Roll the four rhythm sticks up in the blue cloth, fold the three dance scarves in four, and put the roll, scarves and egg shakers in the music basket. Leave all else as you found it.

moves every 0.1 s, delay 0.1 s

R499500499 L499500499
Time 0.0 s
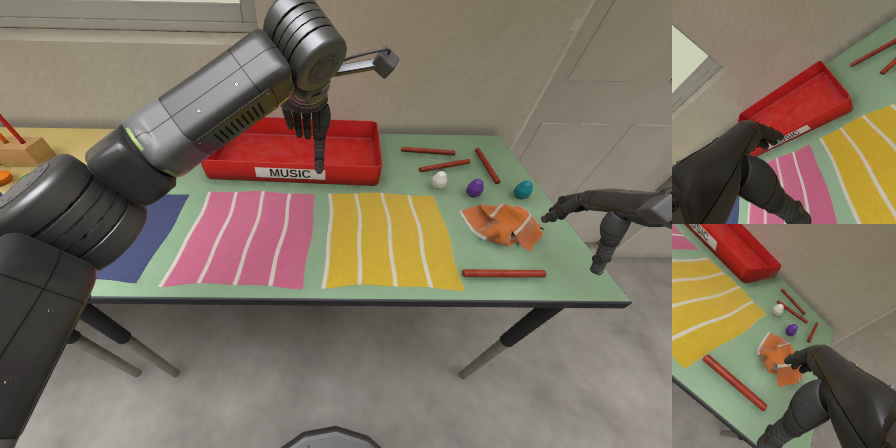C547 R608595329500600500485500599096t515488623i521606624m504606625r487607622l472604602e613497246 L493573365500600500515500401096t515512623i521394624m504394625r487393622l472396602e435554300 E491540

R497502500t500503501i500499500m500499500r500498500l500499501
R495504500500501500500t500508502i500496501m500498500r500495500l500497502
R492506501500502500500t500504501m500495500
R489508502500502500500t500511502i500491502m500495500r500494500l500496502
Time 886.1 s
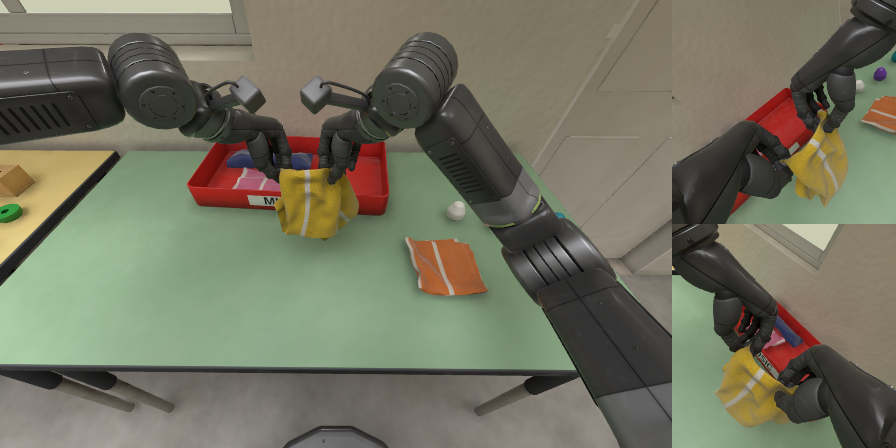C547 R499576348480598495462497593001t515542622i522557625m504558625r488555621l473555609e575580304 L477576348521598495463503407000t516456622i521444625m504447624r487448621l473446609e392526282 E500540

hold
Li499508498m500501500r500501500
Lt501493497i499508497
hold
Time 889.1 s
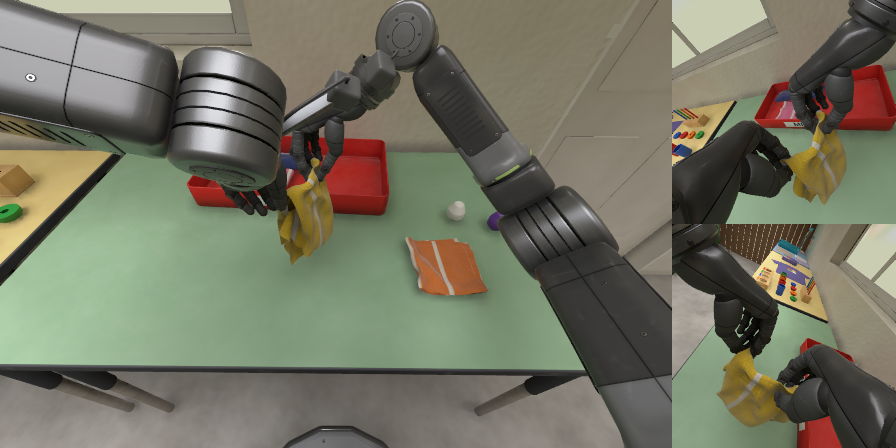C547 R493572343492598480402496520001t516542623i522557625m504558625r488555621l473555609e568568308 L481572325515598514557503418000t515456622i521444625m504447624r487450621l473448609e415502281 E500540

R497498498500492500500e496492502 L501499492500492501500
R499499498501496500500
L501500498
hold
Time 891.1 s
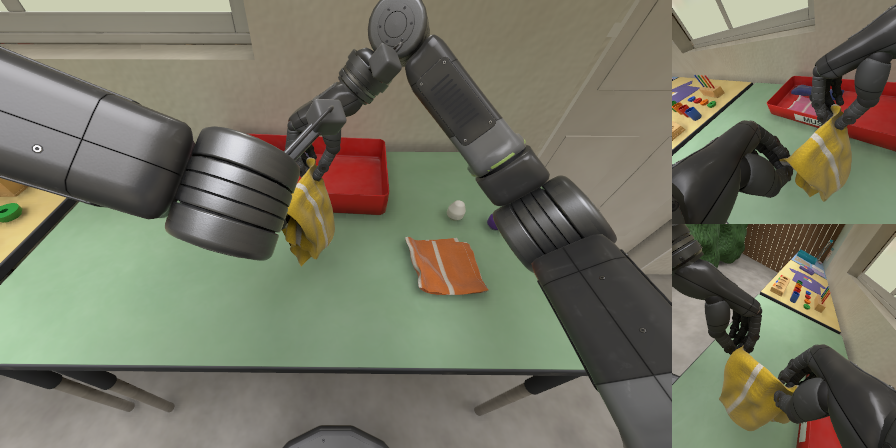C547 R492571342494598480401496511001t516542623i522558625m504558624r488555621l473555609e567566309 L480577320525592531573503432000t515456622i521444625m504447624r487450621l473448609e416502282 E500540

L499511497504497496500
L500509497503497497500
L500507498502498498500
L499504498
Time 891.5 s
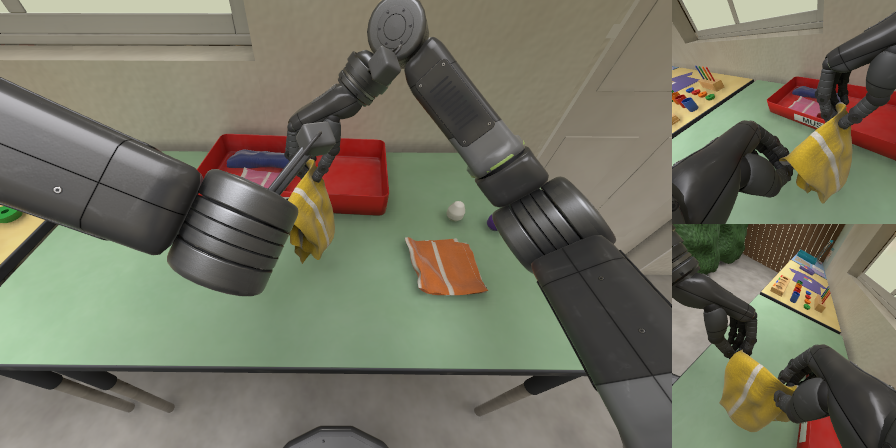C547 R492571342494598480401496511001t516542623i522558625m504557624r488555621l473555609e567566309 L480581320528589536576503435000t515455622i521443626m504447624r487450621l473448609e418503284 E500540

L499502498
hold
L500501499
hold
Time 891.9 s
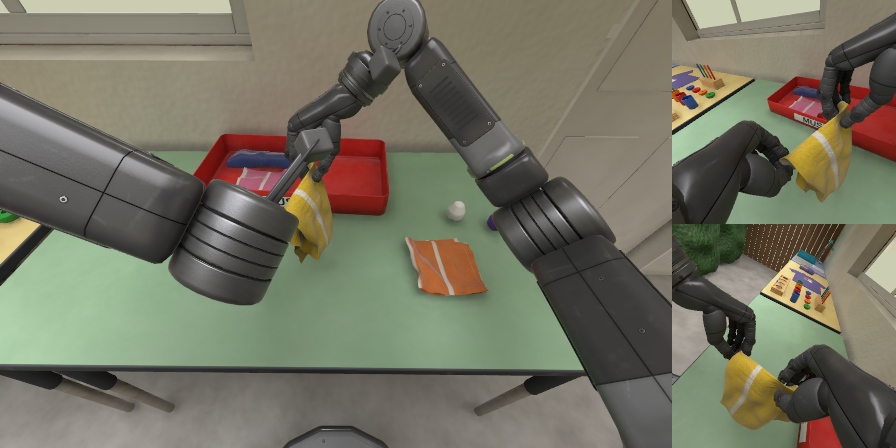C547 R492571342494598480401496511001t516542622i522558625m504557624r488555621l473555609e567566309 L480582320528588537576503435000t515455622i521443626m504447624r487450621l473448609e418504285 E500540

hold
hold
hold
hold
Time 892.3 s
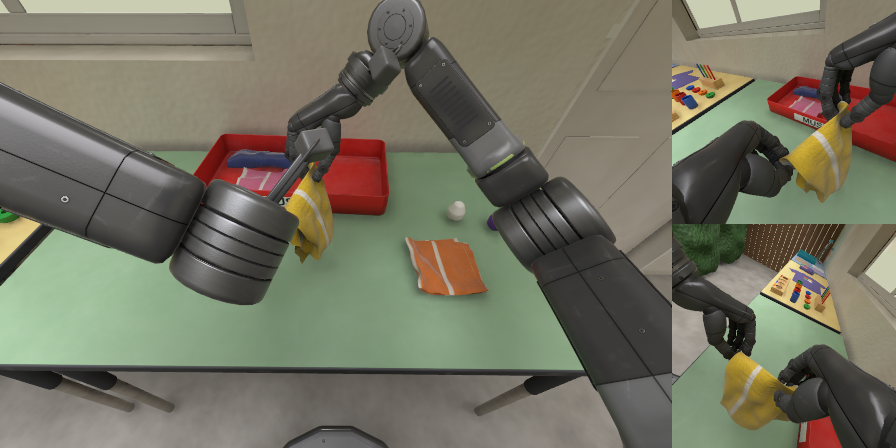C547 R492571342494598480401496511001t516542622i522558625m504557624r488555621l473555609e567566309 L480582320528588537576503435000t515455622i521443626m504447624r487450621l473448609e418504285 E500540

hold
hold
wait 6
R505503501500498500500 L506499501498500502500
R510506503499497500500 L513497503496500504500
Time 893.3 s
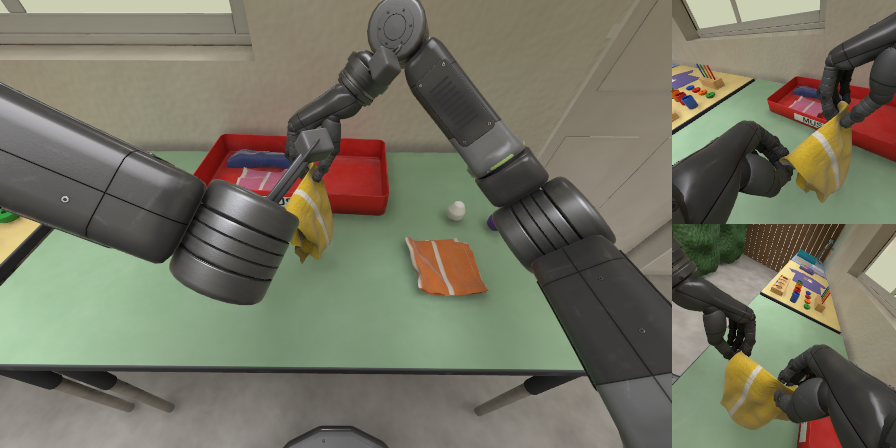C547 R492571342494598480401496510001t516542622i522558625m504557624r488555621l473555609e567566309 L480582320528588537576503435000t515455622i521444626m504447624r487450621l473448609e418504285 E500540

R514510504499495500500e508499499 L520497505494500506500
R516512504499494500500e511497499 L523497506493501507500
R516513503499494500500e510499499 L524497506492501508500
R515514502499494500500 L523498505491501508500
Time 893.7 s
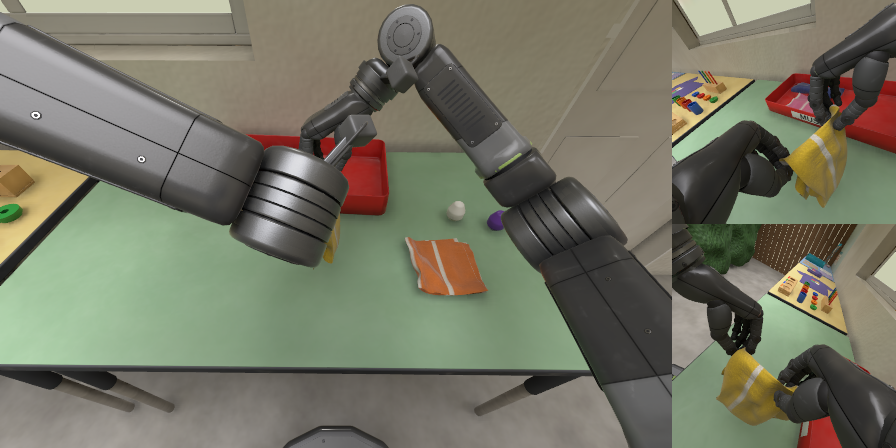C547 R498576344496597478400496503001t516542623i522557625m504558625r488555621l473555609e571566308 L488580322519594528575504435000t515455622i521444626m504447624r487450621l473448609e429502288 E500540

R514516500500493500500 L522500503492500506500
R513516500500493500500 L519503500494499504500
R512515499500494500500 L518507498497497503500
R511515498500495500500 L516513497499496501500e527504505
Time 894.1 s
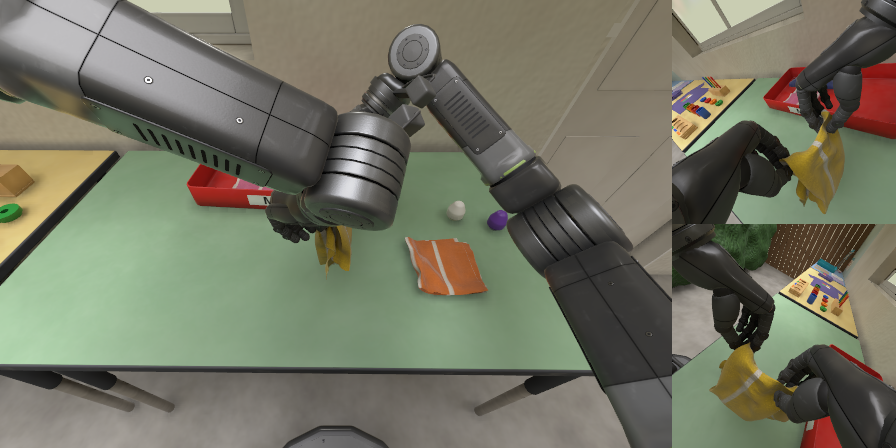C547 R503581345497597477400496494001t516542623i522557625m504558625r488555621l473555609e573568307 L495581323512597519576503435000t515455622i521443626m504447624r487450621l473448609e437503290 E500540

R509515498501495500500 L514517497500495500500
R506516498501495500500 L511519497500495500500
R502516498501495499500 L505518497500495500500
R498517498501496499500 L499518497500496500500
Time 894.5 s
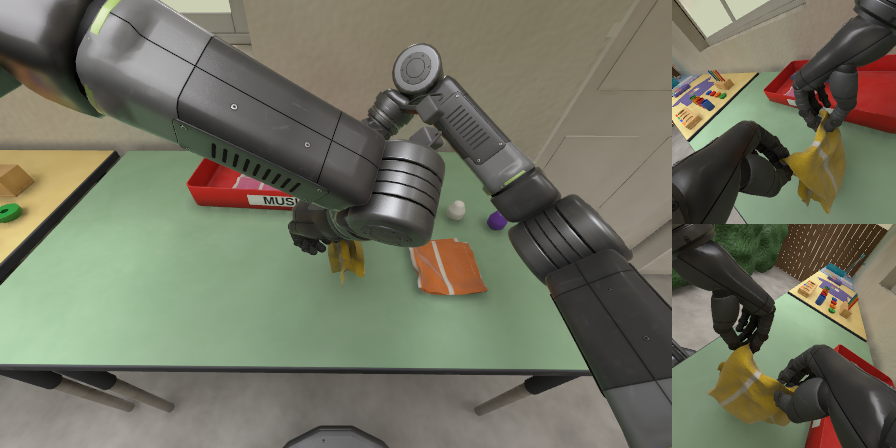C547 R506587344499598478401496487001t516542623i522557625m504558625r488555621l473555609e574572306 L501587322510598519580503440000t515455622i521443626m504447624r487450621l473448609e447505292 E500540

R492517498500496500500 L494518497500496500500
R488518497500497500500 L491519497500497500500
R485518497500497500500 L488518497500497500500
R483518498500497500500 L486518497500497500500
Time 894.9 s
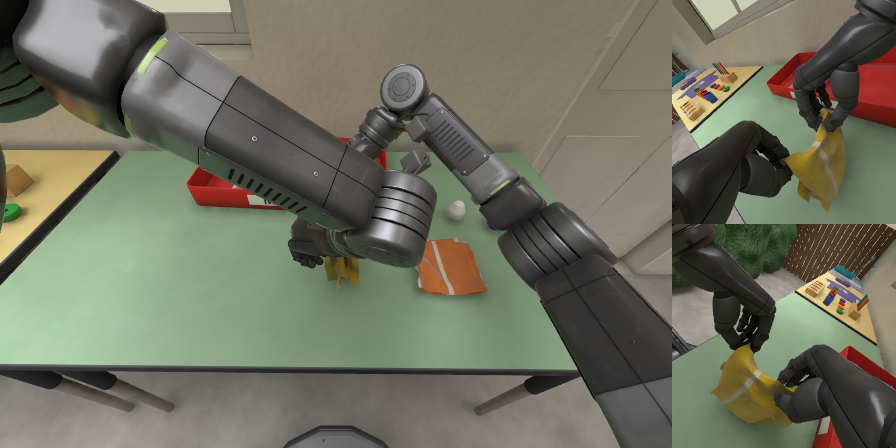C547 R503594344501598478402497482001t516542623i522557625m504558625r488555621l473555609e572575306 L498595321509598520583504444000t515455622i521443626m504447624r487450621l473448609e449509295 E500540

R483518498500497500500 L486518497500497500500e493512508
R484518498 L486518498e488519512
R485518498 L486518498e484524514
R485517498 L485517498e484524512
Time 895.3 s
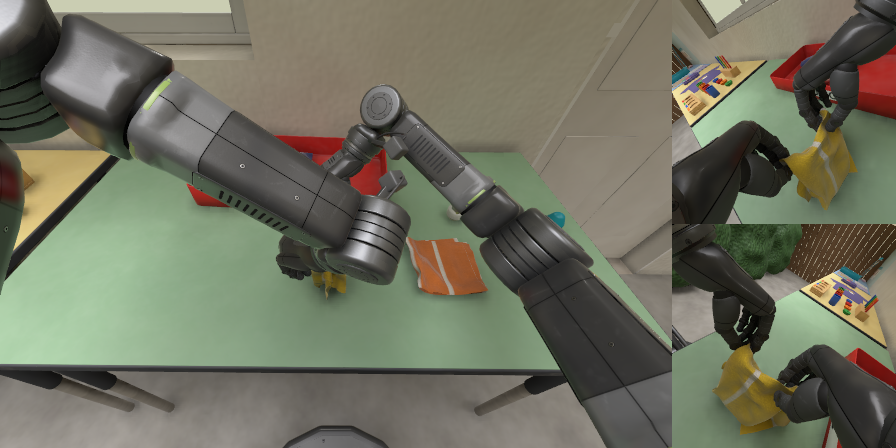C547 R497602343501598478402497479001t516542623i522557625m504558625r488555621l473555609e567578306 L493602321508598520585503447000t515455622i521443626m504447624r487450621l473448609e446514298 E500540

R484517498 L484517498e484520509
R484517499 L484517498e483520508
R485516499 L484517498e483520507
R486516498 L485517498e486520506
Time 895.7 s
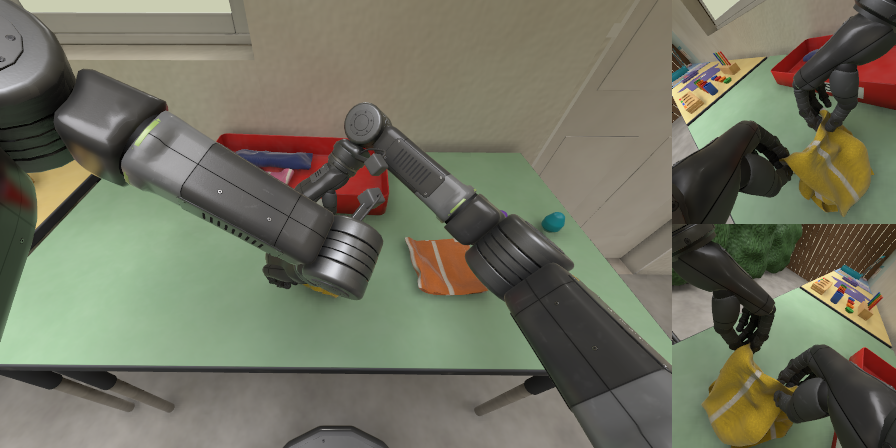C547 R490609343501598478402497479001t516542623i522557625m504558625r488555621l473555609e563580306 L486609320508598520585503447000t515455622i521443626m504447624r487450621l473448609e439523302 E500540

R487516498501500500500 L486516499e485520506
R486516498 L487516499e483522505
R486517499501500499500 L487517499499499499500e482522504
R487517499 L487518499e486515502
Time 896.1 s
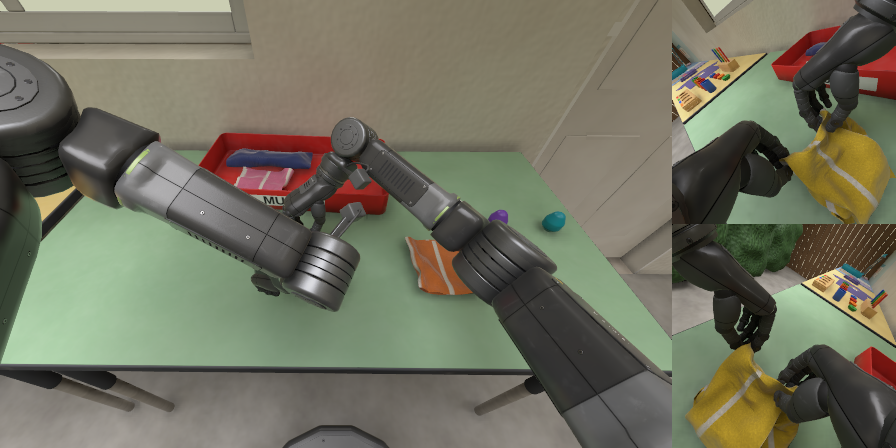C547 R484616343502598479402497479001t516542623i522557625m504558625r488555621l473555609e557583305 L480617320509598519585503447000t515455622i521443626m504447624r487450621l473448609e431534305 E500540

R489518499500500498500 L488517498499500499500
R490514499 L489514499
R491509498501500499500 L492509499500500499500
R493506498501500499500 L493506499499500498500
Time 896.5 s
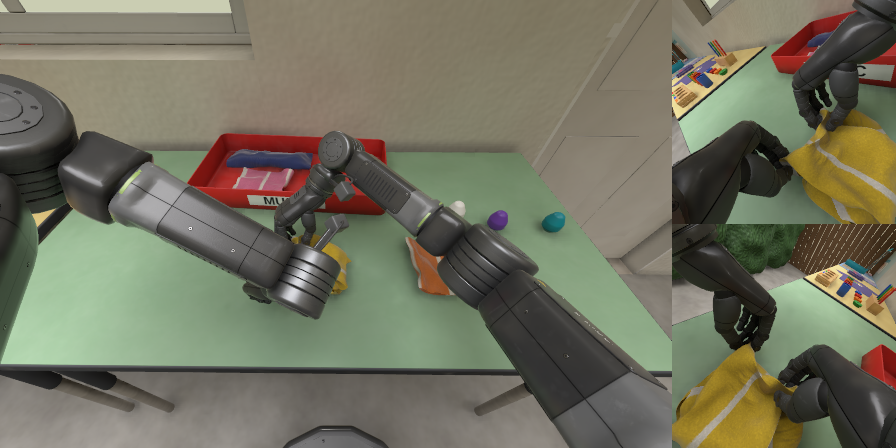C547 R480621343504598479402499479001t516542623i522557625m504558625r488555621l473555609e553584305 L476622320510598518585501447000t515455622i521443626m504447624r487450621l473448609e428537305 E500540

R495502499501500498500t500505498i499494498m500498499r500501500l500501500 L496503499t501497499i500506498m500499500r500498501l500498500
R497501500t499497500i499500499m500501500r500504501l500506500 L497502498499500499500t500504501i500502499m500496501r500494501l499494500
R498500500500500499500t499490502i499505500m500505501r499507501l500508500e498494502 L498500498499500499500t500513502i500495500m500491501r500489500l500489500
R499500499500500499500t499491502i500504501m500504501r500505501l500507500e500494502 L498500499t500510502i500498500m500495501r500493500l500494500e491505499
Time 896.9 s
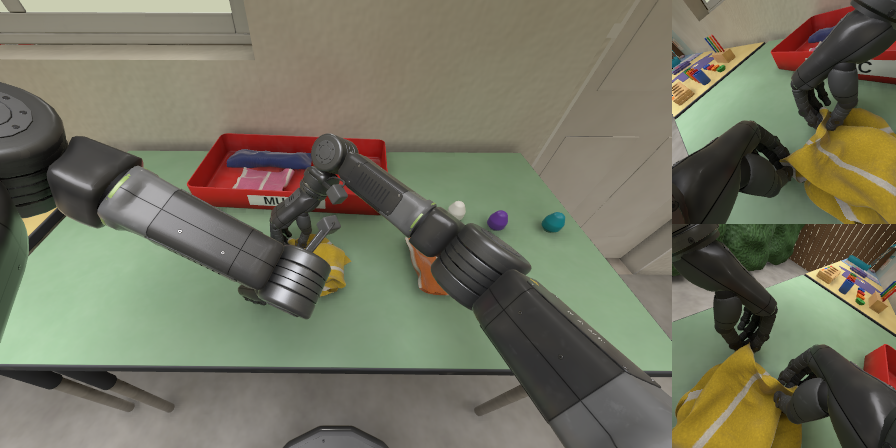C547 R479622343506598480402501479002t516540623i521557625m504558625r488558621l473558609e551583305 L474623320512598517585499447000t515457623i521444625m504445625r487447622l472444609e425538305 E500540

R498500500501500498500t500488502i500509501m500508501r500508500l500509500e499492502 L498500499500500499500t500513501i500491500m500492500r500491500l499491500
R497500500t500496500i500503500m500502500r500503500l500504500e498493502 L497500499500500499500t500504501i500497500m500498500r500496500l500497500
R496498500t500493500i500507500m500506500r500507500l500508500e497493502 L497498499500500499500t500507500i500493500m500493500r500492500l500492500
R496497499t500499500i500501500m500501500r500501500l500501500e497493502 L496497499t500502500i500498500m500498500r500497500l501497500
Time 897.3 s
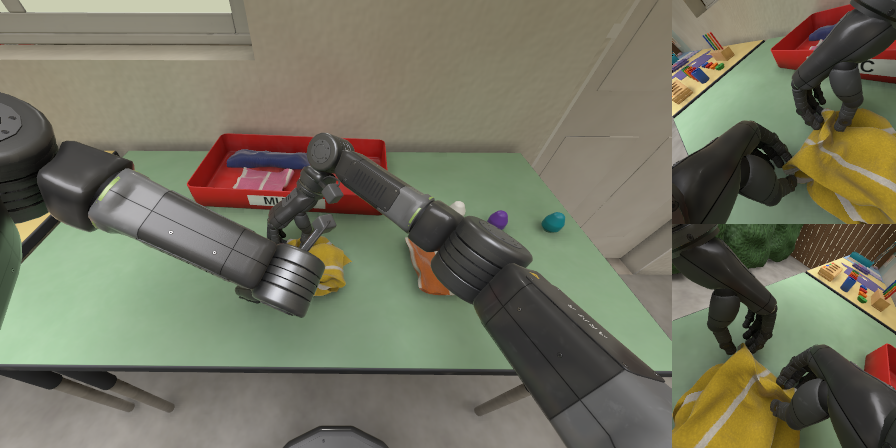C547 R478622343508598480402503479020t515529624i521564625m504564625r488565622l473566609e550580306 L473622320514598516585497447017t515470624i521437625m504438625r487437622l472436609e422539304 E500540

R495495500t500494500i500506500m500506500r500506500l500506500e497491502 L495495498t500507500i500493500m500493500r500493500l500492500
R495493500t500498500i500501500m500502500r500501500l500501500e497491503 L494493498t500502500i500498500m500498500r500498500l500498500
R497491500t500493500i500507500m500507500r500507500l500507500e497491503 L495492497t500507500i500493500m500493500r500493500l500493500
R499489501499501500500t500493500i500506500m500506500r500506500l500507500e499489502 L496490498501501499500t500507500i500493500m500493500r500493500l500493500
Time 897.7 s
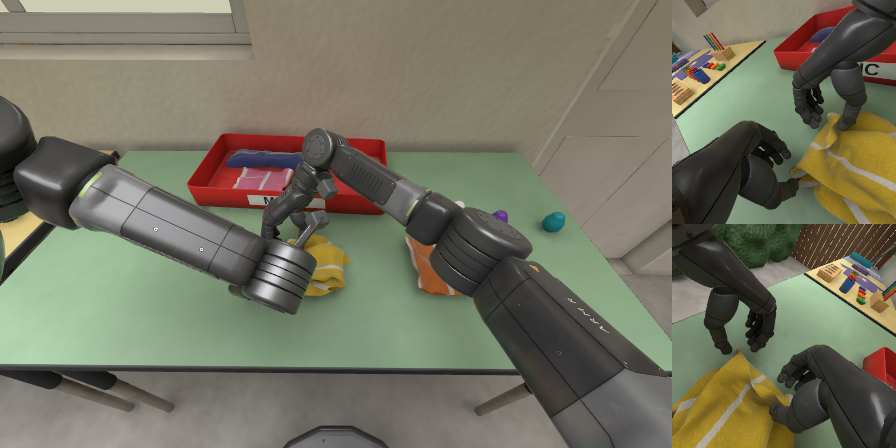C547 R475619343508598480402503479030t515524624i521569626m504570626r488570622l472572609e549576307 L471620319514598516585497447028t515475624i521432625m504432625r487431622l472429609e418537302 E500540

R500487501t500494500i500506500r500506500l500506500e499486503 L497486497
R499484501498502500500e500484504 L497484496501501499500
R500482502e500482504 L498483497501502500500
R500482502499502499500e500481503 L498483497501502500500
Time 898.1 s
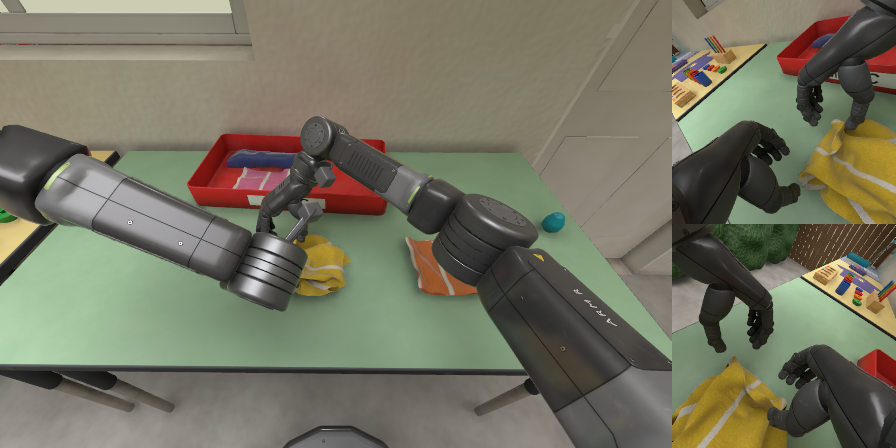C547 R475614344507597478402503481041t515519624i521575625m504575626r488576622l472577609e548572308 L470614318515597517584496446041t515481624i521425625m504425625r487425622l472422609e416534301 E500540

R501485502499502499500e499484502 L498485497501501499500
R500488500e499488502 L499488497
R500493500 L500493498
hold
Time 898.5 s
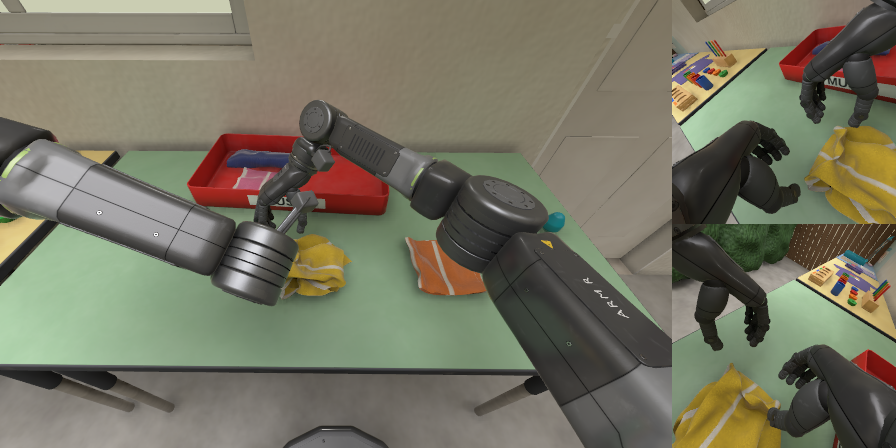C547 R475608345508597477402504482041t515519624i521575625m504575626r488576622l472577609e548565309 L469609318517597518583496445041t515481624i521425625m504425625r487425622l472422609e413530298 E500540

R501500499
hold
hold
R504500499500504501500 L497500498500503500500
R509500499501508501500t500501500i500499500m500499500r500499500l500499500 L493499498500506501500l500501500
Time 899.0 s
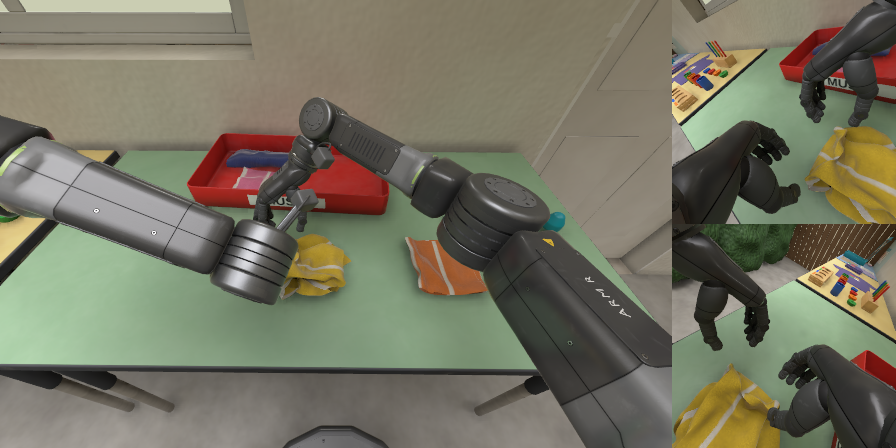C547 R475608345508597477402504483041t515519624i521575625m504575626r488576622l472577609e548565309 L469608318516597518583496444041t515481624i521425625m504425625r487425622l472422609e413529298 E500540

R514501498502512500500 L489498497500508501500
R515501497502515500500r500498500 L487497497499510501500t500499500i500501500m500501500r500501500
R516501496502517501500t500501500i500499500m500499500l500499500 L484497497499511501500
R518501495502518501500r500498500l500498500 L482497497499512502500i499500500m499500500
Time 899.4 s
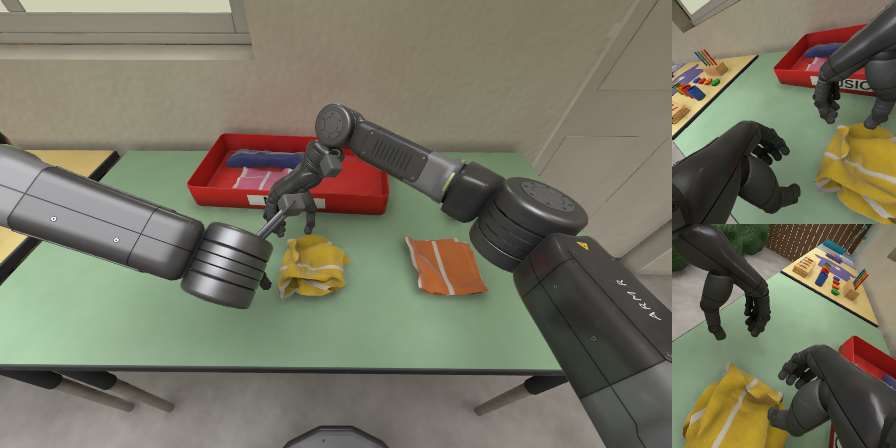C547 R481608344502598478400503504039t515520624i521574625m504574625r488574622l472576609e564567309 L464607317517597514574497433040t515481624i521426625m504426625r487425622l472423609e403529292 E500540

R518501494502518501500t500505499i500497499m500498499r500499500e540498494 L480497498499512502500i500501500m500501500
R518501494502519501500t500502500i500498500m500498500r500499500 L480497499499512501500m500500501r500501500l500501500
R517501493502519501500t500504500i500498500r500499500l500499500 L479497499499512501500t500499500m500501500
R516502492502519501500t500500501r500498500l500499500 L479497499499513501500
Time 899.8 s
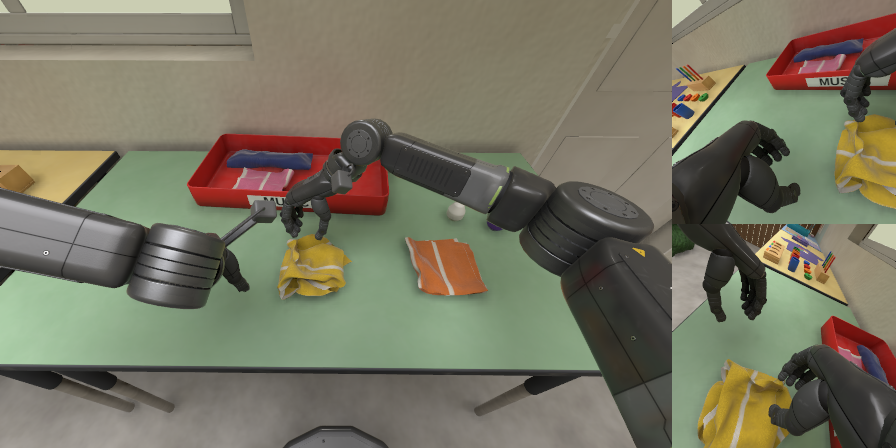C547 R487609343496598481404502527034t515523624i521572625m504572625r488573622l472575609e576566307 L456606316518598510564497423039t515481624i521426625m504426626r487426622l472424609e394529285 E500540

R516502492502518501500t500502500i500499500r500499500 L478497499499513502500
R516502492502518500500t500500499r500499500l500499500 L477497500499513502500l500501500e468518465
R515503490503518499500t500500499m500499500 L476497501499513502500i500501500
R515505487504519498500t500501500r500499500l500499500 L473497502500513502500i499500500r500501500
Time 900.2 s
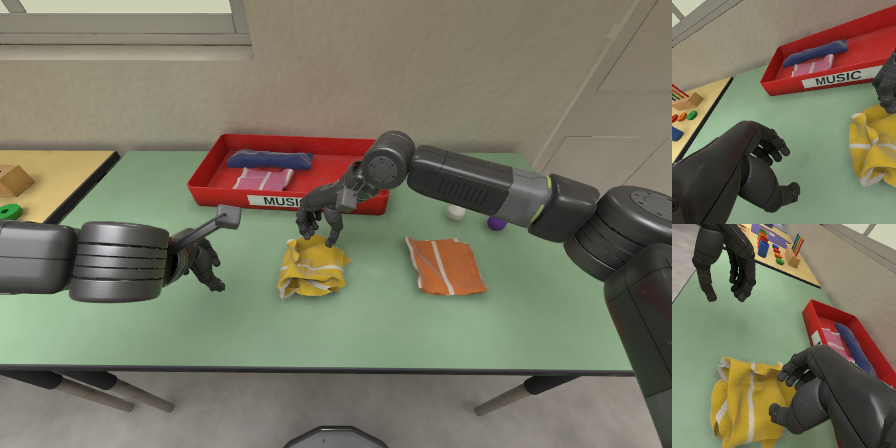C547 R494609339491599486415500553032t515524624i521571625m504571625r488571622l472574609e591564302 L446605316517598505547497412038t515480624i521427625m504427625r487426622l472425609e377536268 E500540

R516507484504518498500t500500501i500499500e519491492 L470496504500514502500t501495500i500502500m500501500e472524455
R516508482503518497500m500499500l500499500 L469496505500514502500t500499500i500501500e476529455
R515509481503518497500t500502500i500498500m500498500 L468496507499514502500t500496500i500502500
R515510481504518497500t500501500i501500500m499500500r500499500l500499500 L467496508499514503500t500501500i500501500l500501500
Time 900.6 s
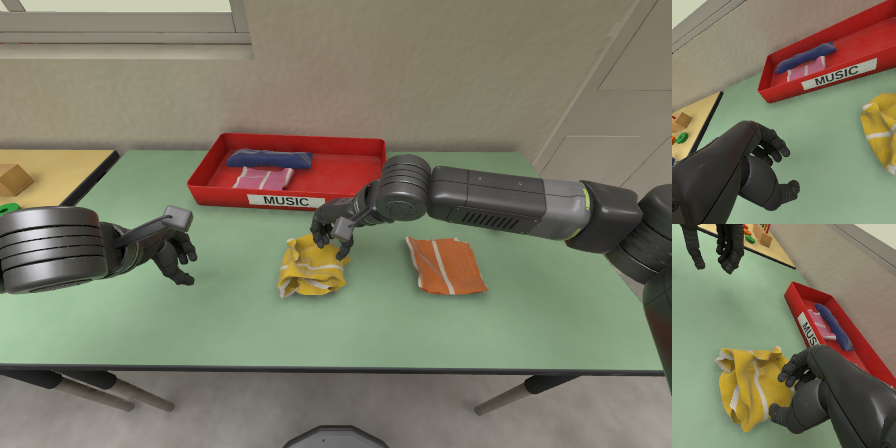C547 R499612334492599493429499570031t515524625i521570625m504570625r488571622l472573609e596562300 L435603318515599502531497405035t515477624i521428625m504428625r487427622l472425609e369543254 E500540

R514512482504518497500i500499500m500499500 L469496508500515503500i501500500
R512512483504519497500 L471496507500515503500i501500500m500501500r500501500
R508512486504519497500m500499500 L474497507500515502500
R506512490504517497500 L478498506500514502500i499500500
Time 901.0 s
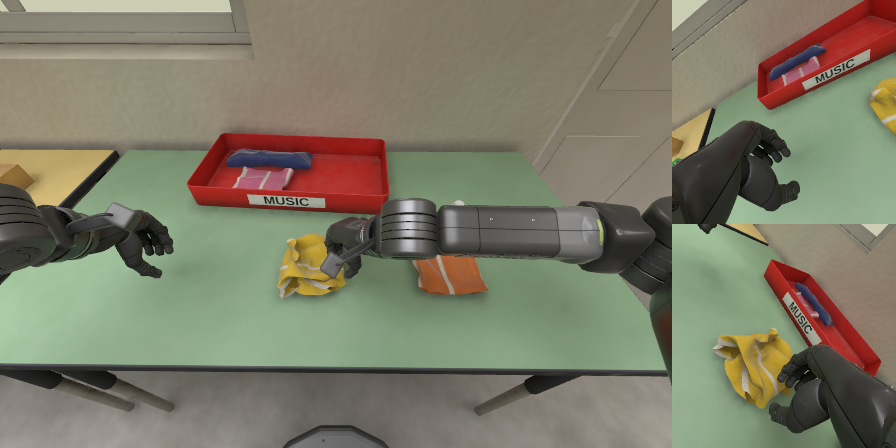C547 R505616327495600501449497586029t515525624i521569625m504569625r488570622l472572609e599564298 L423601321511599498511497401035t515478624i522429625m504428625r487428622l472426609e365550241 E500540

R503512495502512498500 L483500504500511502500
R501511498501506499500 L487500503500508502500
R500511499 L490501503500505501500
R501511500 L492501502500504500500
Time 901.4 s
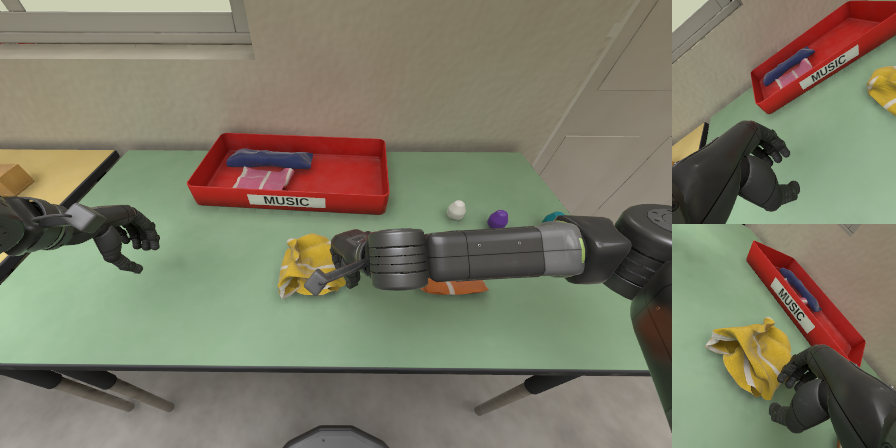C547 R506620325498600504462495592029t515525624i521569625m504569625r488570622l472572609e596568299 L416601323509600497497497400034t515478624i521429625m504429625r487428622l472426609e364553236 E500540

R501511500 L493501501500503500500
R501511499 L495500501500503500500
R501509499 L497500501500503500500
R501506500
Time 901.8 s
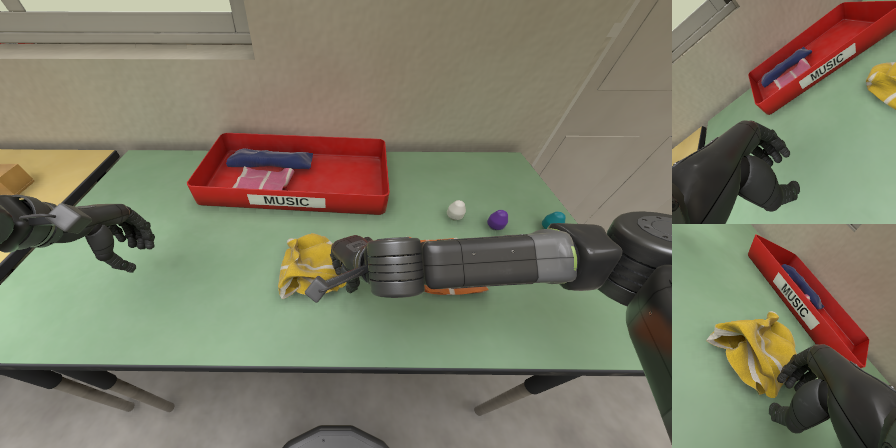C547 R506624325498600504462496592029t515525624i521569625m504569625r488570622l472572609e596571299 L413601324509600496492497400034t515478624i521429625m504429625r487428622l472426609e364554235 E500540

R500504500e499498501 L500500499500501500500
Re498497501 L501500499
hold
R501500500
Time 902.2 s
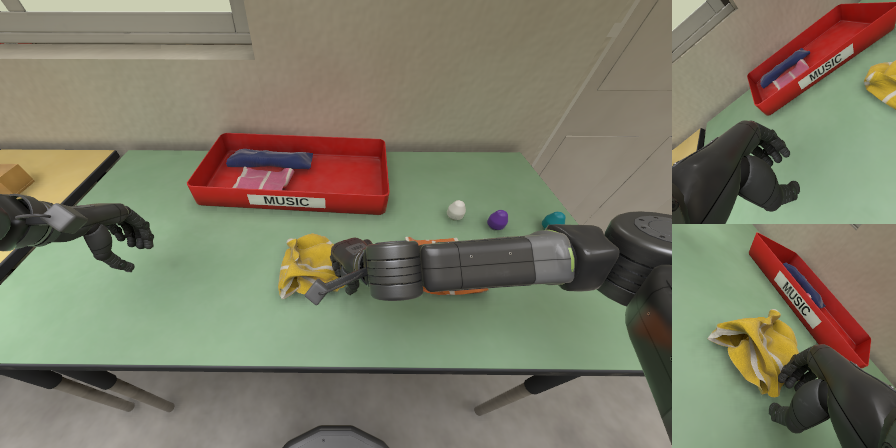C547 R506626326498600504462495592029t515525624i521569625m504569625r488570622l472572609e596571299 L413601324509600496491497400034t515478624i521429625m504429625r487428622l472426609e364554235 E500540

hold
hold
hold
hold
R501501500
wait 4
R501502500
R501503500
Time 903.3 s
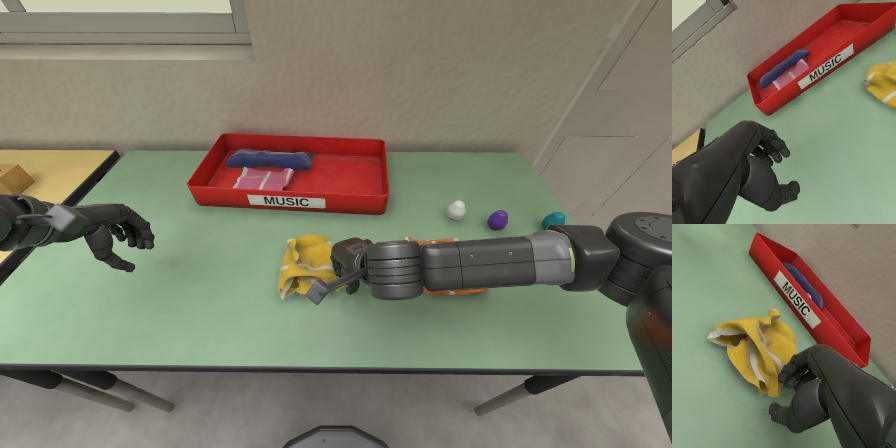C547 R506626326498600504462495592029t515525624i521569625m504569625r488570622l472572609e596571299 L413601324509600496491497400034t515478624i521429625m504429625r487428622l472426609e364554235 E500540

R501503500
R500502500
R500502500
R500502499
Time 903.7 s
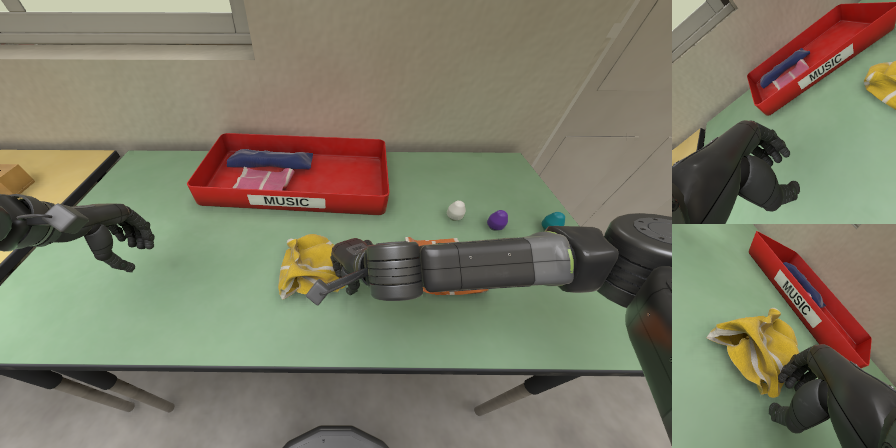C547 R506627326498600504462495592029t515525624i521569625m504569625r488570622l472572609e596572299 L413601324509600496491497400034t515478624i521429625m504429625r487428622l472426609e364554235 E500540

R501503499
R501503499
R501503500
R500503500
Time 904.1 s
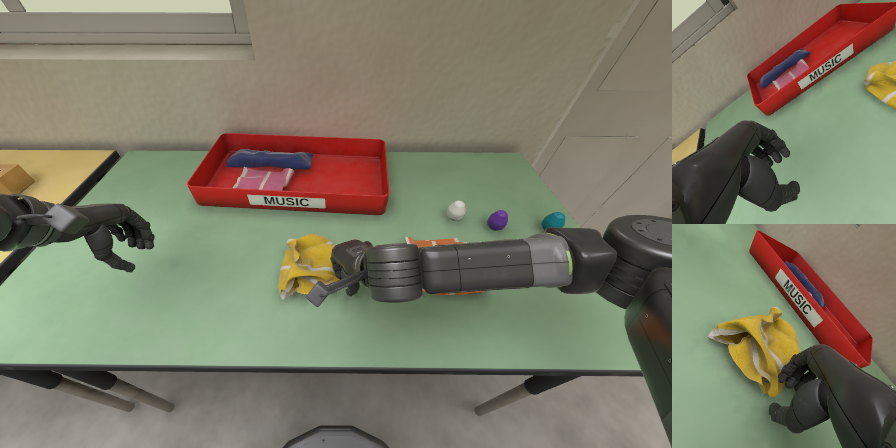C547 R506627326498600504462495592029t515525624i521569625m504569625r488570622l472572609e596572299 L413601324509600496491497400034t515478624i521429625m504429625r487428622l472426609e364554235 E500540

R500502500
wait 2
R500502500501501500500t500502500m500499500r500495500l500495500
R500502501t501506499i500497500m500498500r500494500l500493500
R500502501
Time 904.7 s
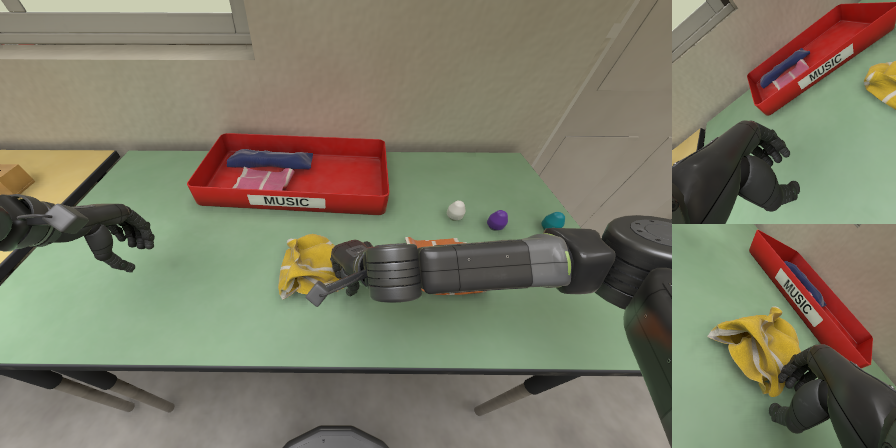C547 R506628326498600504463495593029t515524625i521569625m504569625r488569622l472571609e596572299 L413601324509600496491497400034t515478624i521429625m504429625r487428622l472426609e364554235 E500540

R500502502t501506499r500497500
R500501502t500504499i500498499m500498499r500498500l501498500
R500501502501500500500r500498500
Rt500503500r500498500l500498500
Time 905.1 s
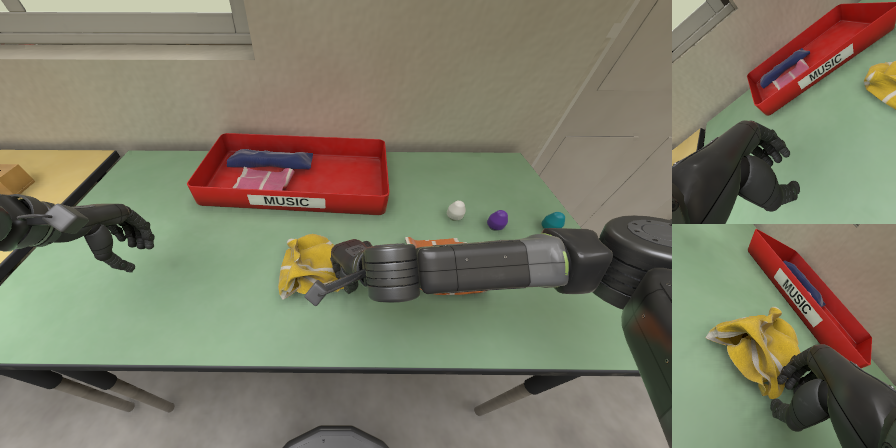C547 R506628327498600505463495593021t515530623i521566625m504567625r488563622l472565609e595573299 L413601324509600496491497400034t515478624i521429625m504429625r487428622l472426609e364554235 E500540

Ri500499500m500499500l500499500
Rt500501500
Rm500499500r500499500l500499500
Rt500501499i500499500m500499500
Rt500503499i500498500m500498500r500499500l500499500
R500501500t500498501i500501501m500499501r499500500
R500501501501500501500t500500502i500498501m500496501r500498500l500498500
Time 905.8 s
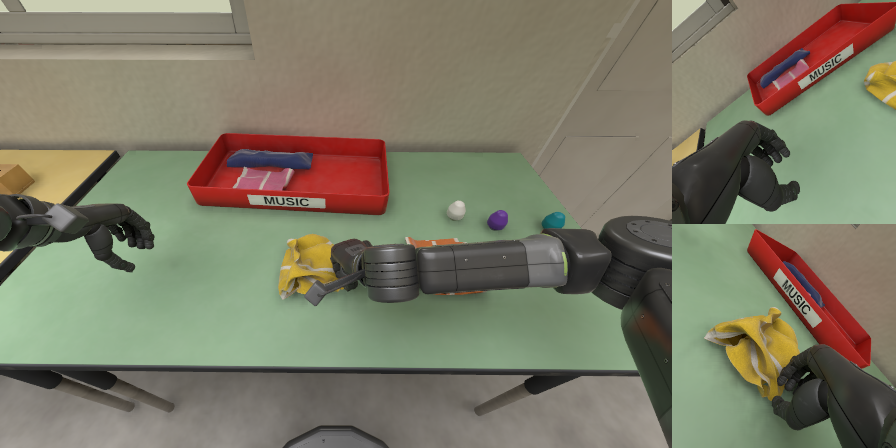C547 R506628327498600505463494593014t515535623i521563624m504564625r488561622l472563609e595573299 L413601324509600496491497400034t515478624i521429625m504429625r487428622l472426609e364554235 E500540

R500500501i500497501
R500501501t500502501i500495500m500495500r500497500l500497500
Rt500504500i500494500m500495500
R500502501501500500500t500504499i500498499m500498499r500496500l500496500
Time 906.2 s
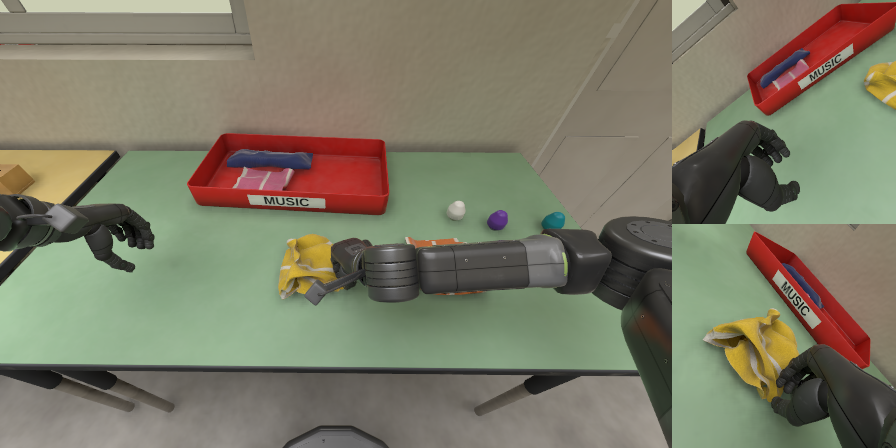C547 R505628328497600506463493593010t515534625i521559626m504559626r487558622l472560609e595573299 L413601324509600496491497400034t515478624i521429625m504429625r487428622l472426609e364554235 E500540

R500502501t501510497i500496498m500497498r500495500l500495500
Rt501514496i500494498m500496499r500495500
R500501501m500497499
hold
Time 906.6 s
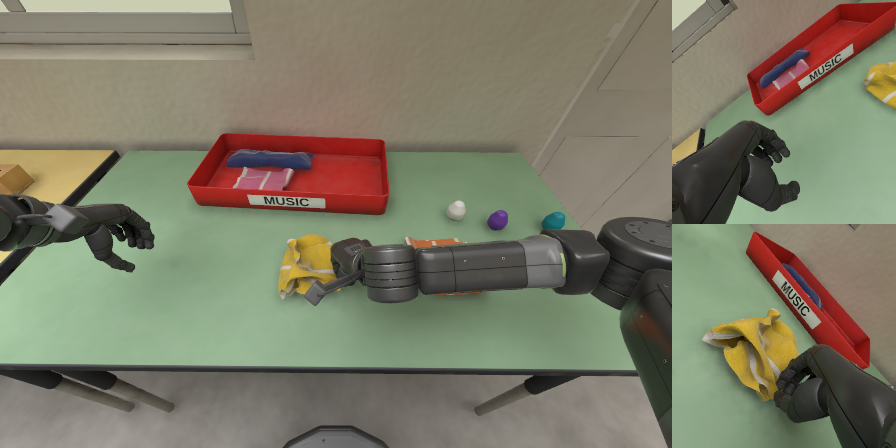C547 R505628328497600507463493593000t516543623i521557625m504554624r487553622l472555609e595573299 L413601324509600496491497400034t515478624i521429625m504429625r487428622l472426609e364554235 E500540

Ri500494498m500499499r500499500l500499500
Rm500499500r500499500l500498500
hold
Ri499493498
Rt501507497m500499500
Rt501508497
Rt501509497i499492498m500499500r500499500
R501502499
Ri500492497m500499500
Rt501510496i500491497m500498500r500499500l500499500
hold
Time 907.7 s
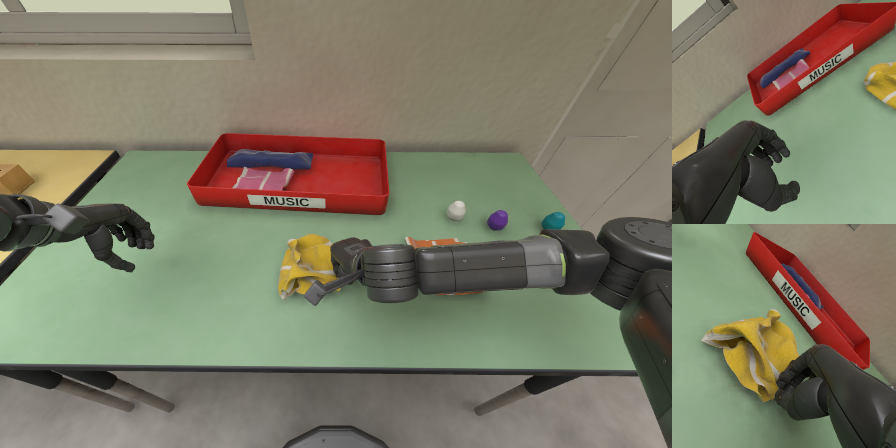C547 R505628328497600507463492593000t515544623i521557626m504551624r487550622l472552609e595573299 L413601324509600496491497400034t515478624i521429625m504429625r487428622l472426609e364554235 E500540

hold
R500501500r500499500l501499500
Rt501510496
R500500500
hold
hold
R501500500
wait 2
R500500499
R500499499
R500498499
